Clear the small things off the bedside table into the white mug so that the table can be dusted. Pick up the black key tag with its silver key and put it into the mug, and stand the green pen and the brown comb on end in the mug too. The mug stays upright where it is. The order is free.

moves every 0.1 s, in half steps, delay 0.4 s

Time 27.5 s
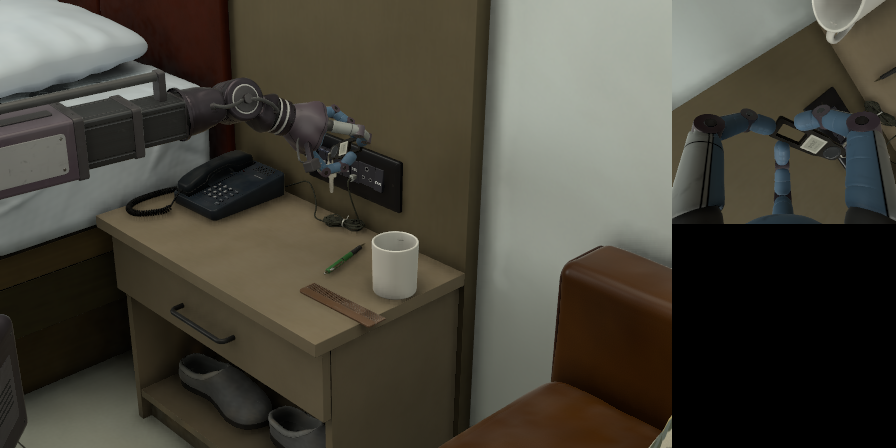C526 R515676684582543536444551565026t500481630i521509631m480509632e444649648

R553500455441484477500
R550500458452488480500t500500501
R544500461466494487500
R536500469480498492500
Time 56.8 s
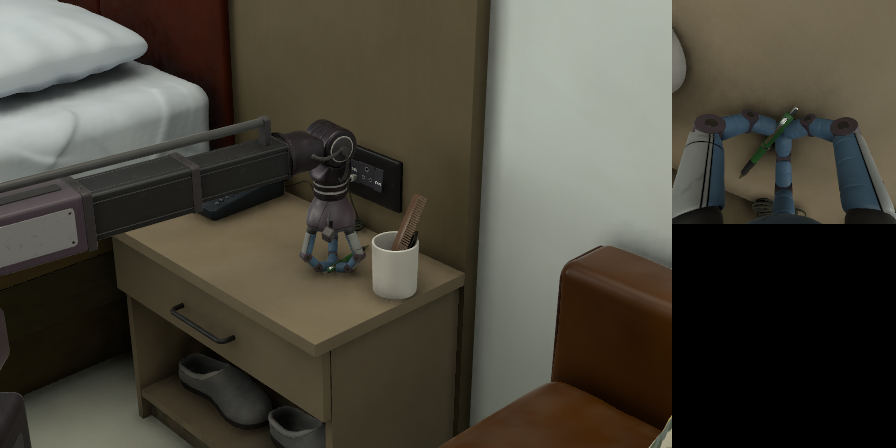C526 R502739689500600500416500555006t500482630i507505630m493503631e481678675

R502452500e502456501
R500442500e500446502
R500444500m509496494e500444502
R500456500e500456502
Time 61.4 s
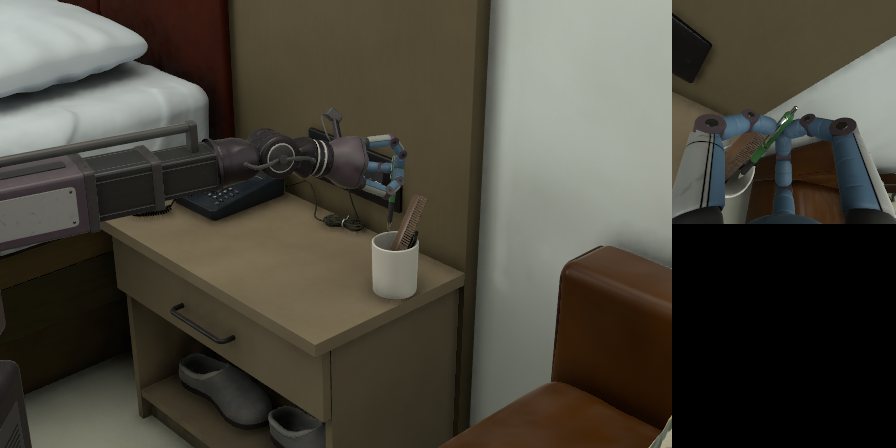C526 R531684675586529542550467420006t500482631i506504632m493503631e456666638

hold
hold
R500504500
R500516500e500518500
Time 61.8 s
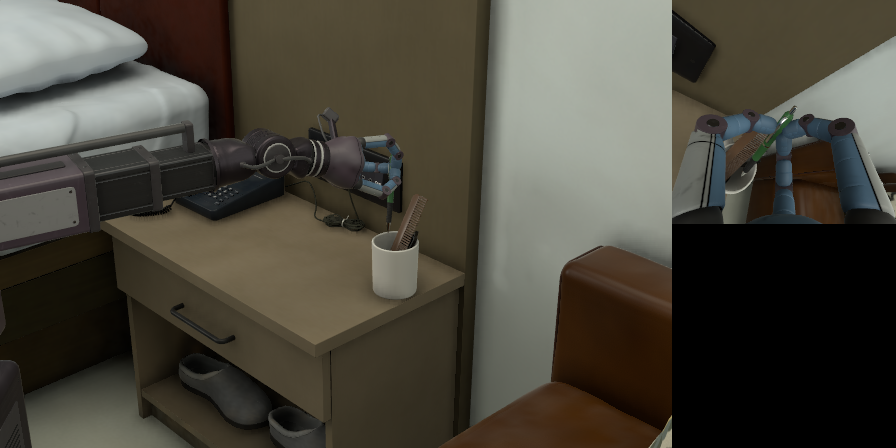C526 R530684675586529542550467420004t500483632i505504632m494503631e455666637

R500534500e500534500
R500552500e500548502
R500566500e502556501
R500570500e502558501
R500568500e502558501
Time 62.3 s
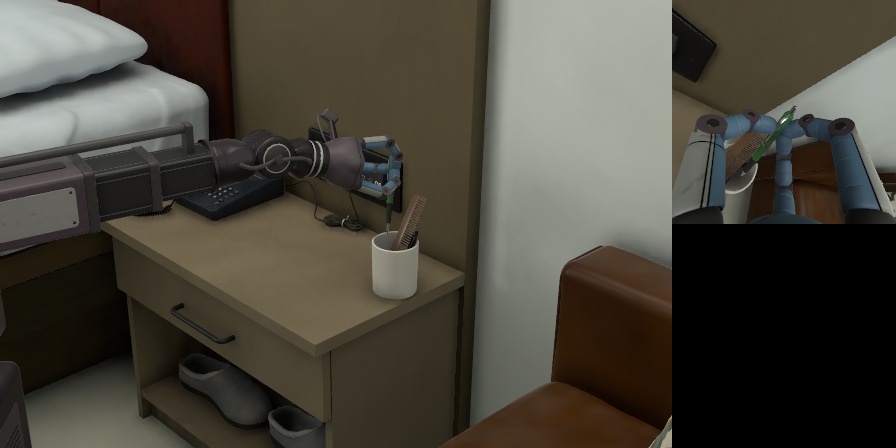C526 R530685675586529542550467420004t500483632i505504632m494503631e455667638

R500566500e502558501
R500560500e500558500
R500550500e498558500
R500532500e498540500
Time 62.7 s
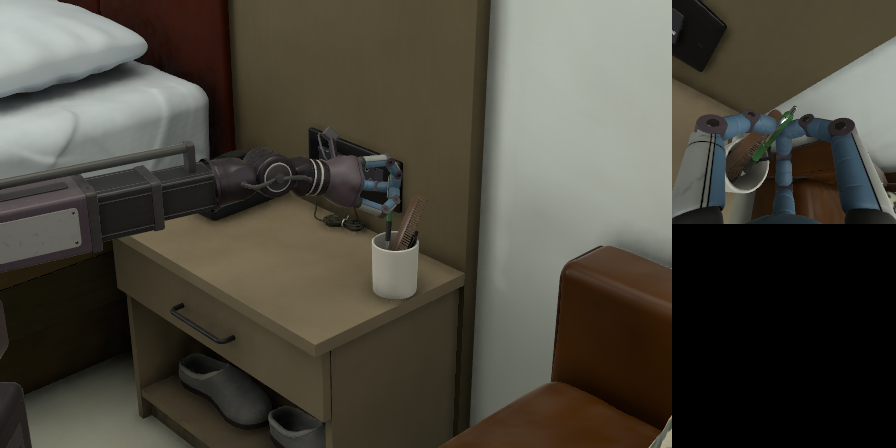C526 R530694675586531541550467420004t500483632i505504632m494503631e455675638

hold
hold
hold
Rt500505498i493495495m507496495
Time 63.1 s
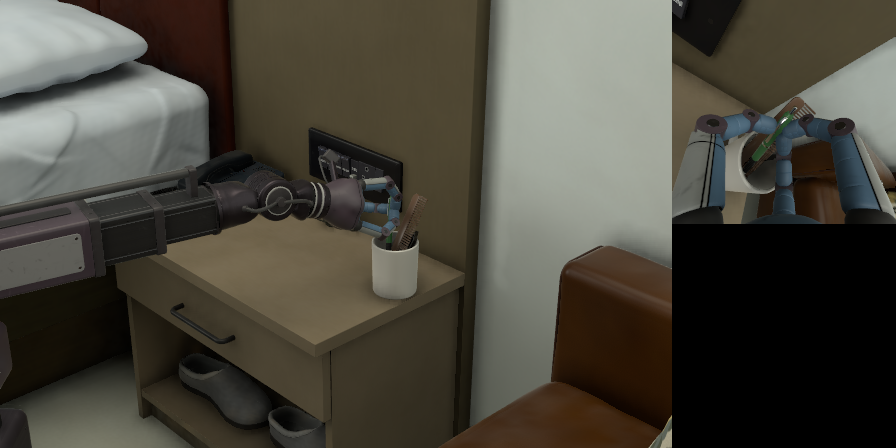C526 R530704675586530541550467420004t500483632i505504632m494503631e455685638

Rt500502499i497498498m503498498
Rt500499500i501500500m499500500
Rm499501500
Rt500498499i501501499m498501499
Rt500498499i502501499m498501499
Rt500496500i504502500m496502500
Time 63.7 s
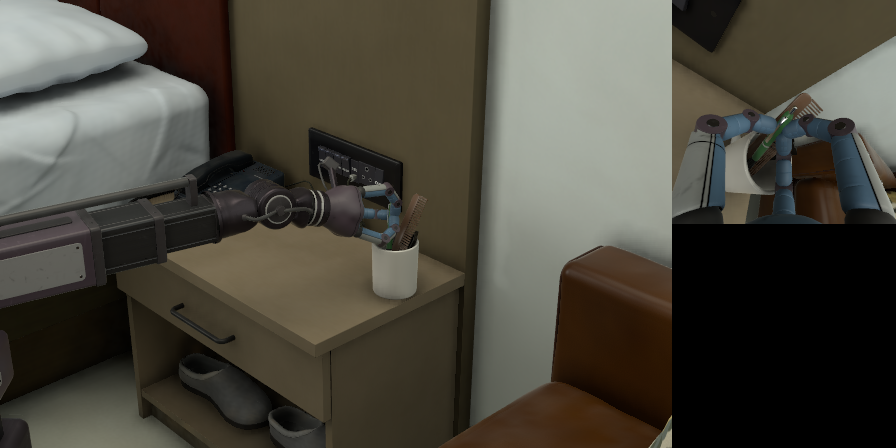C526 R530706675586529542550467420005t500482633i505504632m494503632e455688638

Rt500494501i511506501m490506501
Rt500497500
Rt500501500
Rt500503500
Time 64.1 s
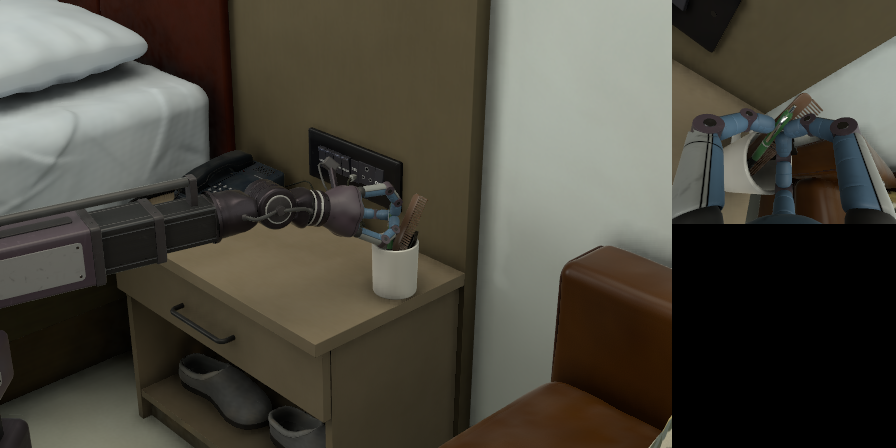C526 R530706675586529542550467420009t500480632i507505632m492504631e455688638

hold
Ri501500500
hold
hold
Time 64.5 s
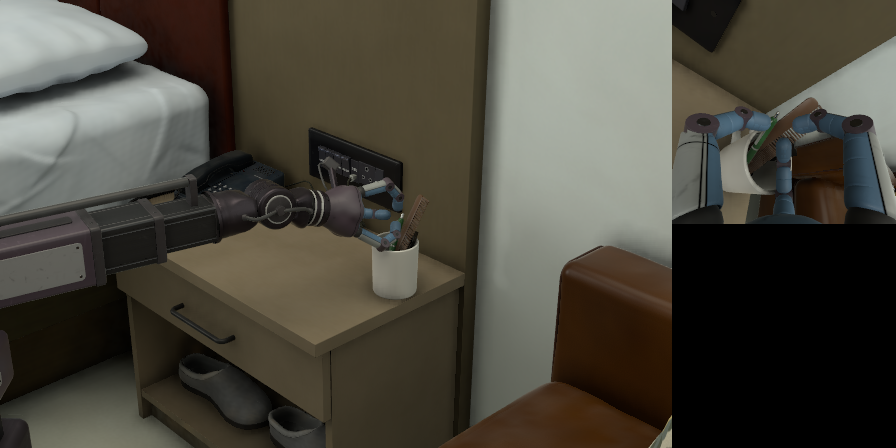C526 R530706675586529542550467420026t500476632i517510633m483510632e455688638

R496484499504502493500
R486466493507502484500
R463450482511502477500
R438444471511500475500
R417452460510500479500
R403466455507498484500t500498500i503501500m497502500
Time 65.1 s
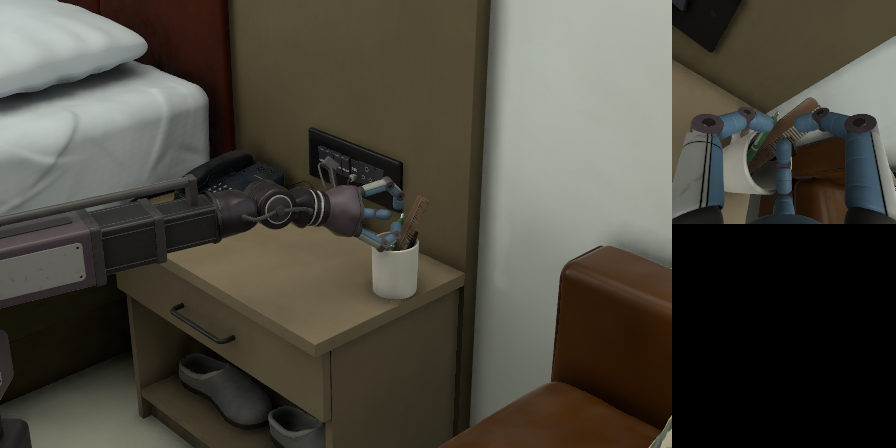C526 R530705675586529541549467419027t500478633i518511633m482510632e455688638

R399480452t500492500i507504500m493505500
R399490454t500491500i508505500m492505500
R417496462
R438498473i503502500
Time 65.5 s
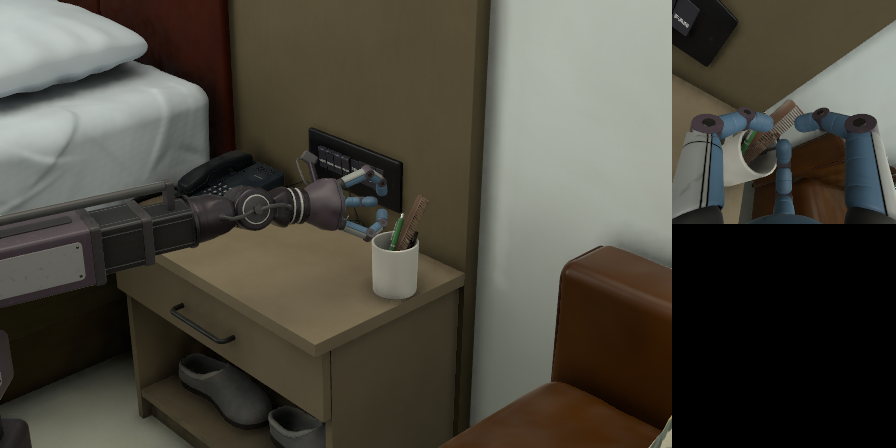C526 R521697671590515542545466417027t500478633i518511633m482510632e444688633

R466500485
hold
hold
hold
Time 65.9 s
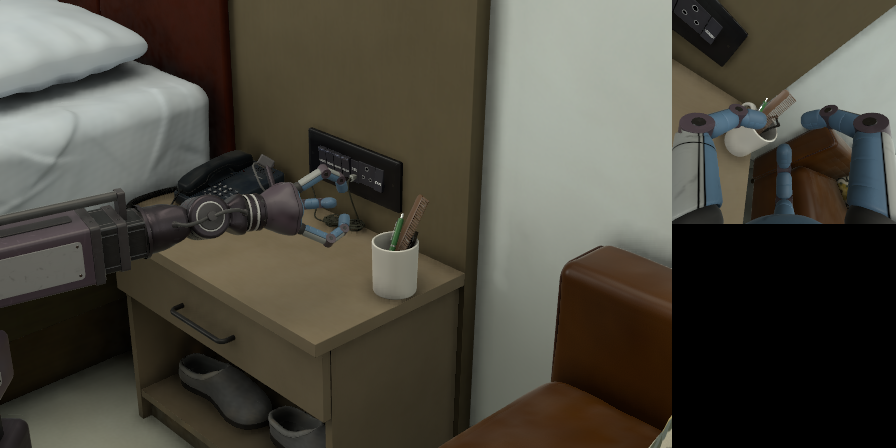C526 R505694663590510543544466417043t500470633i526515633m474515632e428688624

hold
hold
hold
hold
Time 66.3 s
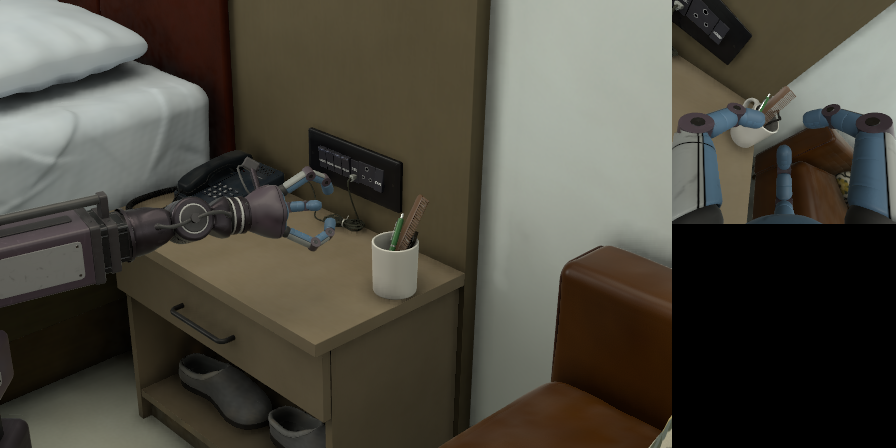C526 R501694661590511543544466417046t500469633i527516633m473516632e424688623

hold
hold
hold
hold
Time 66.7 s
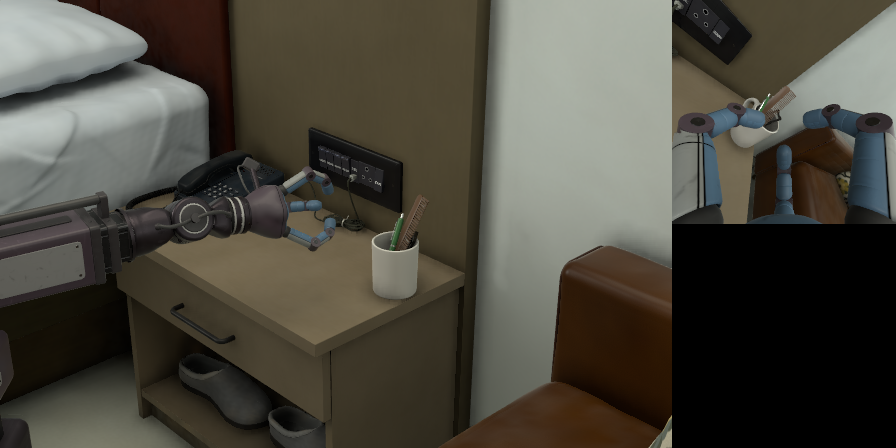C526 R501694661590511543544466417046t500469633i527516633m473516632e424688623

hold
hold
hold
hold
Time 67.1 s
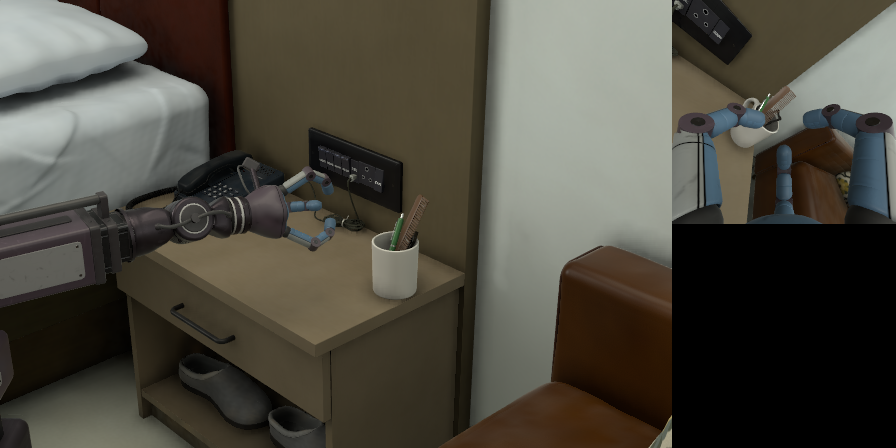C526 R501694661590511543544466417046t500469633i527516633m473516632e424688623

done
